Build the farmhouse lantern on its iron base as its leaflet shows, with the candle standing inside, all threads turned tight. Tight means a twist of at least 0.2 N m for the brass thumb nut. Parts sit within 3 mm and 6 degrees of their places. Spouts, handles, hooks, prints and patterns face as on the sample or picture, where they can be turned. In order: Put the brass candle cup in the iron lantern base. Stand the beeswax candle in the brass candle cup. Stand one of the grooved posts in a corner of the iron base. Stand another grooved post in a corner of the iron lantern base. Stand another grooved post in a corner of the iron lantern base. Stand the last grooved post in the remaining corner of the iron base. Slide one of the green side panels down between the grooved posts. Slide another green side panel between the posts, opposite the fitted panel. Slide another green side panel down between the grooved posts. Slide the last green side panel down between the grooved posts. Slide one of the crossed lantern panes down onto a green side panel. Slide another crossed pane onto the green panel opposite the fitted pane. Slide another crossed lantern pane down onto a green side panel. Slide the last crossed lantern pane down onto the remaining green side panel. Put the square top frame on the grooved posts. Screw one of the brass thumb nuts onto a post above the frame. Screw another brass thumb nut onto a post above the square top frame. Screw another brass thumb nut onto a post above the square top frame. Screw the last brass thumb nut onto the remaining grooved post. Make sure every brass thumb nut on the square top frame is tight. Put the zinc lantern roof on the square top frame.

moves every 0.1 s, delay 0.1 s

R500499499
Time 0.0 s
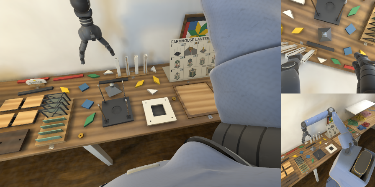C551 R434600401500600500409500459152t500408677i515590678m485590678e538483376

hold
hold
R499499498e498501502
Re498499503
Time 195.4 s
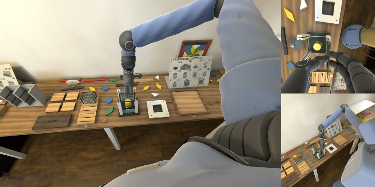C551 R478655376492599493514495401000t500491675i515512678m485512678e584530388

R497502498501499497500
R496502498501500496500
R495502498501500496500
R495503498501500497500
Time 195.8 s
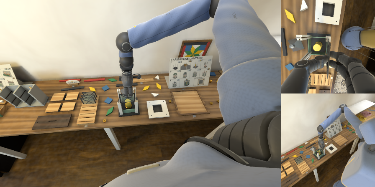C551 R477657376496600494514495401000t500491675i515512678m485512678e580530389

R497503498501500497500
R498503498
R499501498500500499500
hold
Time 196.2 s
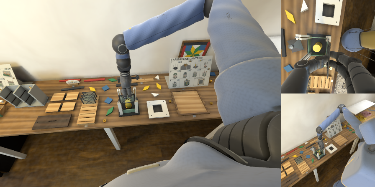C551 R476659375500600495514495401000t500491675i515512678m485512678e574530390

R499498499
hold
hold
R500509498e499505501
R500522498t500510495i500486494m500486493e496513502
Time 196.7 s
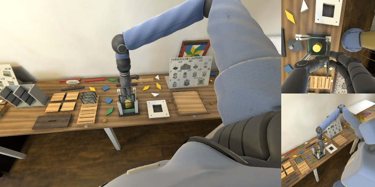C551 R476659375500600495514495401000t500491675i515512678m485512678e574530390

R500532499t500508497i500488495m500487494e495521503
R499536499t500507498i500489496m500489495e497525504
R500534498t500507498i500490496e495526503
R500530497t500507497i500491496m500490495e496522502
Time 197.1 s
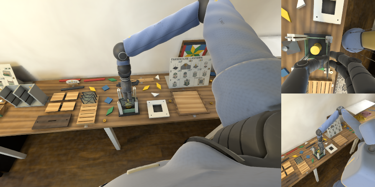C551 R476672376500600494514494401000t500490675i515511678m485511677e571537391

R500520498t500506497e498516501
R500510499t500506498m500491496e502508501
R499503499
Rt500505498i500492496
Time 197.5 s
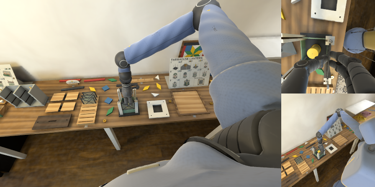C551 R476683375500600494514494401000t500490675i515511678m485511677e569545392

Rt500506498i500493497m500492496
hold
Rt500504498i500495498m500494497
Rt500501499i500498499m500498499
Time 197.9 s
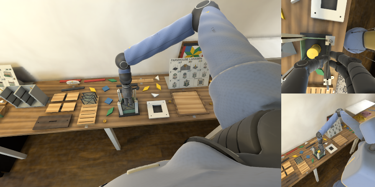C551 R476684375500600495514495401000t500489676i515511678m485511677e569546392

Rt500499500i500501500m500501500
Rt500498500i500502500m500502500
Rt500497500i500503500m500503500
Rt500497500i500503500m500503500
Rt500497500
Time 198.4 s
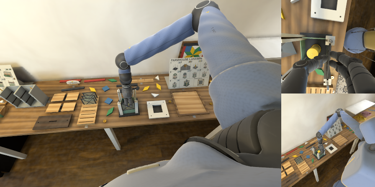C551 R476684375500600495514495401003t500487676i515513678m485513677e569546392

Rt500497500i500502500
R500497498t500497501i500502500m500501501
R500488498m500501501
R499476499
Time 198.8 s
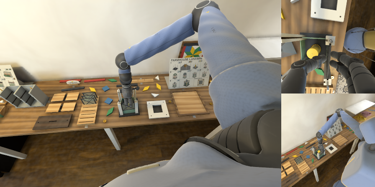C551 R476684375500600495514495401010t500483676i515516678m485516677e569545392

R499462499m500501500
R496455499502501500500e505473497
R476464503504501500500e481477500
R455480508506500500500e457488503
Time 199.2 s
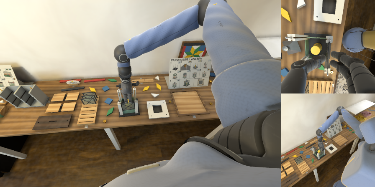C551 R475670375499600496514496401013t500482677i515517678m485517678e572537391

R443492511506501499500e445495504
R442497512506501500500e444498502
R443499511507501501500
R445500511507501501500
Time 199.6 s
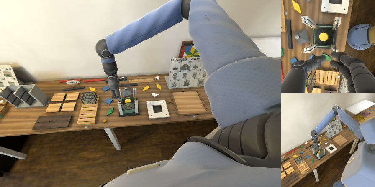C551 R453664380500600504513504401013t500482677i515517678m485517678e550532392

R445503510507501501500
R445507510507501501500
R445512510507500501500e445510491
R445516511507500501500
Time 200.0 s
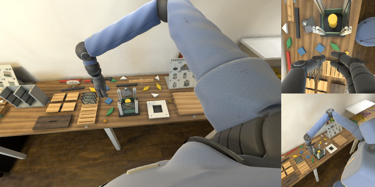C551 R429666386499599513511513401013t500482677i515517678m485517678e526535390

R446518511507501501500
R448520510507501502500
R451521509507501502500
R455521509507500501500
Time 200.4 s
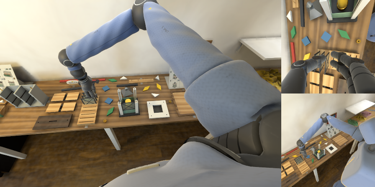C551 R406674391498598522510522403013t500482677i515517678m485517678e503541384

R462522507506500501500
R470523505505500501500e468521485
R484522503e480517490
R495519501502500501500
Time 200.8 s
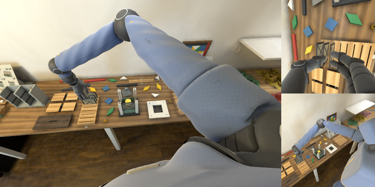C551 R389684395498596529509529405013t500482677i515517678m485517678e486550377

R501512500
hold
hold
hold
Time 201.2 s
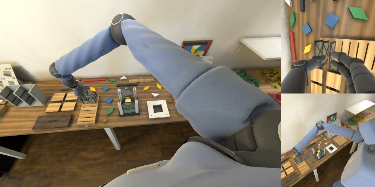C551 R387689395498595530509531405013t500482677i515517678m485517678e483552376

hold
R500509500
R501519501
R501521500
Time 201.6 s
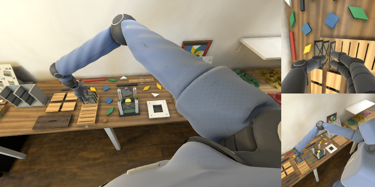C551 R387690395497595530509531405013t500482677i515517678m485517678e483554376

R500517500
R500509499
R500502498
hold
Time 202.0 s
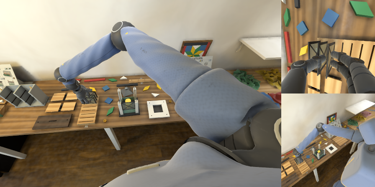C551 R388698396497595530509531405013t500482677i515517678m485517678e483559375

hold
Rt500504500i500496500m500496500
Rt500505500m500495500
Rt500505500i500496500m500495500
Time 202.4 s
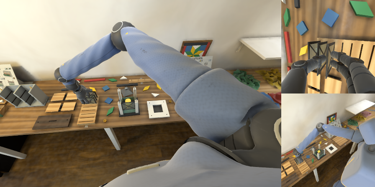C551 R388698396497595531509531405009t500484677i515515678m485515678e483559375

Rt500505500i500495500m500495500
Rt500501500m500499500
Rt500504498i500498499m500497499
Rt500511495i500493497m500492497
Rt500518491i500488494m500487494
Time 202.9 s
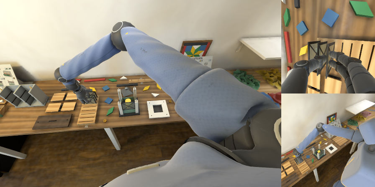C551 R388698396497595530509531405003t500487677i515512678m485512679e483559375

R499496499t500519491i500486494m500485493
R500487499i500486494m500484493
R500475499
R500461499499500501500
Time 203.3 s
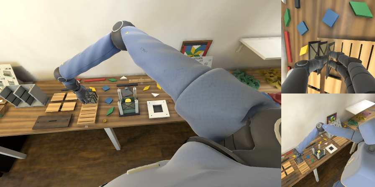C551 R388696396497595530509530405000t500489676i515511678m485512678e483558376

R500451500497499501500
R505444502495499500500e515465507
R512442503494499500500e520462508
R526446507494499500500t500515493i500485493
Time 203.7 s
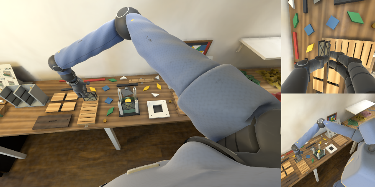C551 R388680396496596527509528404000t500491675i515512678m485511678e489545379

R539454510493499500500
R547460513493499500500
R552466514493499500500
R554471514493499500500e557483512
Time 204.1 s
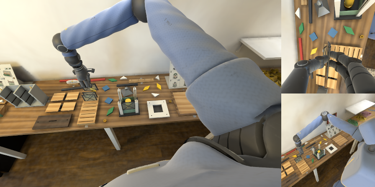C551 R404656400495598518511518402000t500491675i515512678m485511678e509531386

R555474515494499500500e556484509
R557480515494499500500e557489507
R559486515493500500500
R560493516493500500500
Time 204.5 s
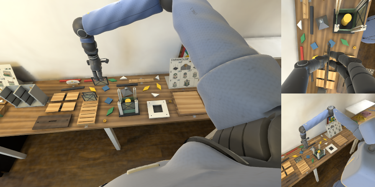C551 R428646407494599509513510401000t500491675i515512678m485511678e535524390

R560497517494499500500
R559500516494499500500e550503499
R556502514494499500500
R549505512495499500500
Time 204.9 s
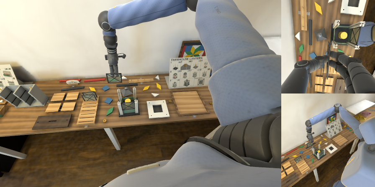C551 R454645415493600499514500401000t500491675i515512678m485511678e560524390

R540510510496499499500
R524515505
R508518501499500500500
R500511499
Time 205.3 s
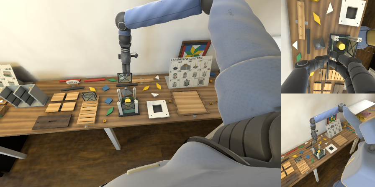C551 R471649419493600493515494401000t500491675i515512678m485511678e573527389

hold
R500498498
hold
hold
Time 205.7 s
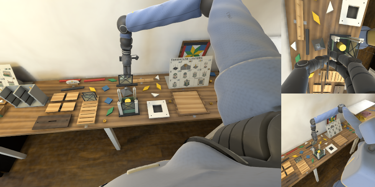C551 R472653419493599493515494401000t500491675i515512678m485511678e574529390

Rt500514494i500484493m500484493
R499499498
R500499491e499499500
R501499484501500499500
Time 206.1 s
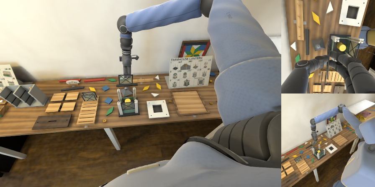C551 R472653419493599493515494401000t500491675i515511678m485511678e574530390

R502499478502500500500
R502500476502500500500
R502500479
R501499485
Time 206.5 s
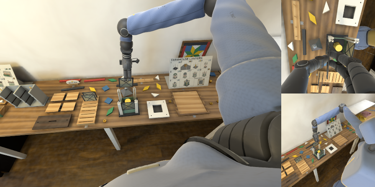C551 R473653411493600495515496401000t500491675i515511678m485511678e577529389

R500499491500500500500
hold
hold
hold
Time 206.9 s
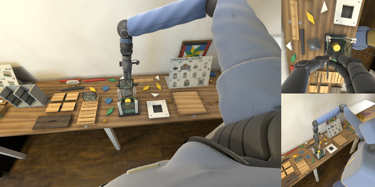C551 R473654408493600496515497401000t500491675i515511678m485511678e578529389

hold
R499499499500499500500
R499501499
R499502498
R500503498
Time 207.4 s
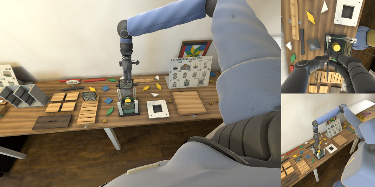C551 R473654408493600495516496401000t500491675i515511678m485511678e578530389

R500503499
R500503499
R499502498
R498502498501500498500
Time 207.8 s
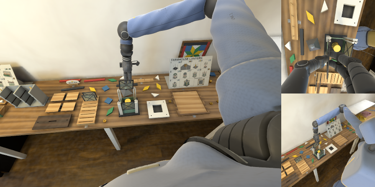C551 R473656408493600495516496401000t500491675i515511678m485511678e578531389

R496502498501500496500
R494502498501500496500
R495502498501500496500
R497503498501500497500t500513494i500484492m500483492
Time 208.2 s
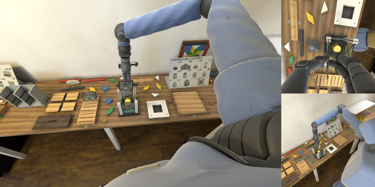C551 R472658408497600496516496401000t500491675i515511678m485511678e573531390

R498502498500500498500
R500500498500500499500
hold
hold
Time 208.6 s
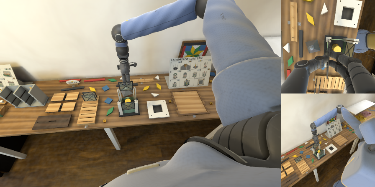C551 R472659407501600496515496401000t500490675i515511678m485511678e569531391

R499498499
hold
R499500499t500512495i500485493m500484493
R499509498t500509496i500487493m500486493e497504501
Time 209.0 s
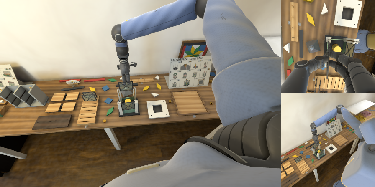C551 R472659408501600497516497401000t500490675i515511678m485511678e569531391

R500520498t500508497i500488494m500487494
R500530498t500507498i500489495m500488495
R500536499t500506498m500489495
R499535499i500490496
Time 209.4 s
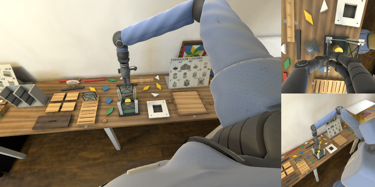C551 R472670408501600496515496401000t500489676i515511677m485511678e567535392

R500531498i500491496m500490496
R500521498e495512501
R500511498t500506498e496507501
R499503498
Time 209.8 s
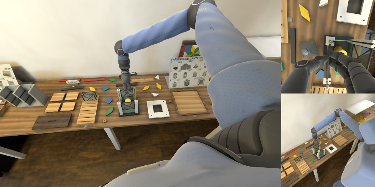C551 R472681407501600496516496401000t500489676i515511677m485511678e564542392

hold
Rm500491496
hold
Rt500505498i500493497m500493497
R500499499t500502499i500497499m500497499
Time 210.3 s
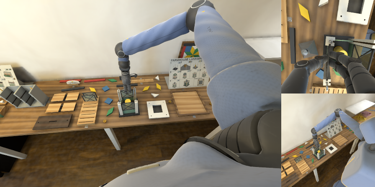C551 R472684407501600497516496401000t500489676i515511677m485510678e564545393

Rt500499500i500501500m500501500
Rt500498500i500502500m500502500
Rt500497500i500503500m500503500
Rt500496500i500504500m500504500
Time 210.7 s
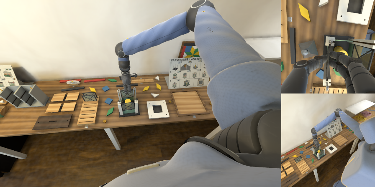C551 R472684407501600497515496401003t500487677i515513677m485512678e565545393

Rt500495500i500504500m500504500
Ri500502500
R499497499
R499487499
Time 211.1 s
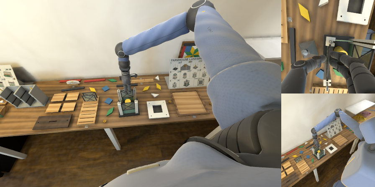C551 R472684407501600497515496401012t500482677i515516677m485516678e565545393

R499475499i500501501
R498461498501500500500
R493453497502500500500e501475498
R472464497504501500500e479480500
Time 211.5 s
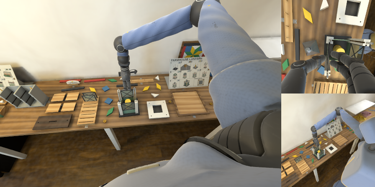C551 R471672407500600498515498401013t500481677i515517678m485517678e567540392

R449483496506501500500e456494503
R438496496506501500500e444502503
R436498497507501500500e442502500
R439502495507501500500e443506498
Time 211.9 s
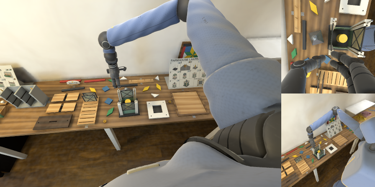C551 R453665407500600505514505401013t500481677i515517678m485517678e551535393

R441503494507501501500e444509496
R441506495507501502500e442509493
R441513495507501501500
R441517496508501501500
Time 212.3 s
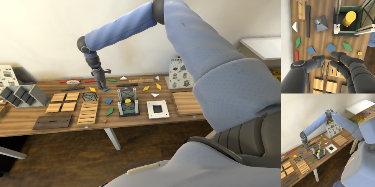C551 R424668405499599515512515402013t500481677i515517678m485517678e526536390

R442521496508501502500
R446523496507501502500
R449523496507501501500
R456524496506501501500e454523481
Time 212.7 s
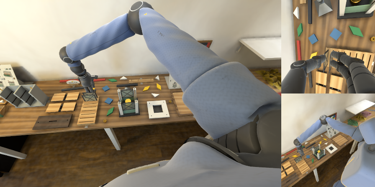C551 R399677404499597525510525404013t500481677i515517678m485517678e501545384

R465524497505500502500
R480523499504500501500
R493522498
R499513499
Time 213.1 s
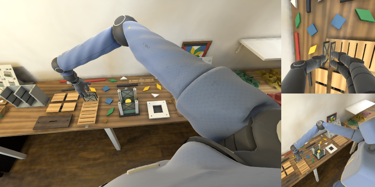C551 R387688404498595530509530405013t500481677i515517678m485517678e485554377

hold
hold
hold
hold
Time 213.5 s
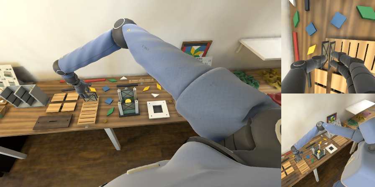C551 R387691404498595530509531405013t500481677i515517678m485517678e484557376

R500509501500500501500
R500518502
R501520501
R500516499
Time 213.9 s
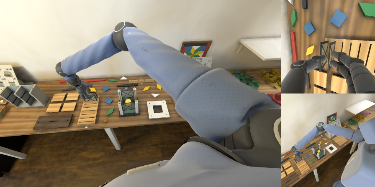C551 R387696405497595530509530405013t500481677i515517678m485517678e484560376

R500508499
R499501498
hold
hold
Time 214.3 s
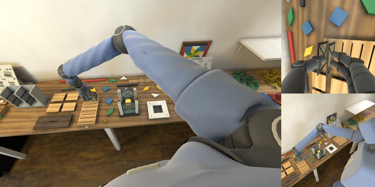C551 R387700405497595530509531405013t500481677i515517678m485517678e484563375

Rt500504500i500495500m500496500
Rt500505500i500494500m500495500
Rt500505500i500494500m500495500
Rt500505500i500494500m500495500
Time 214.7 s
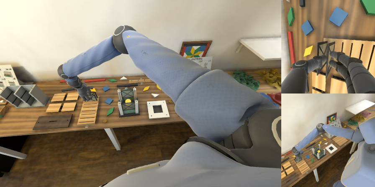C551 R387700405497595530509531405006t500485677i515513679m485513678e484563375

Rt500501500i500498499m500499500
Rt500507497i500494497m500494498
Rt500514493i500488494m500489495
Rt500519490i500485493m500485493
R500496499501500500500
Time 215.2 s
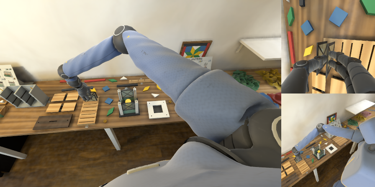C551 R387700404497595530509530405001t500488676i515511678m485511678e484563376

R500486499i500485494e499491500
R500474499500502501500
R500462500499506502500
R501453500498510503500
